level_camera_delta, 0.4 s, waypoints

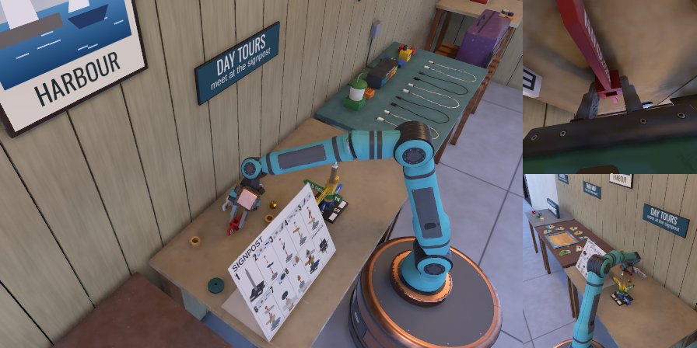R -71 1182 949, -30 82 -49, 85 -1 -53, 34. Base. Camera 1203, 1 70 72, 100 -2 0

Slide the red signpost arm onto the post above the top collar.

R510460500501500501490
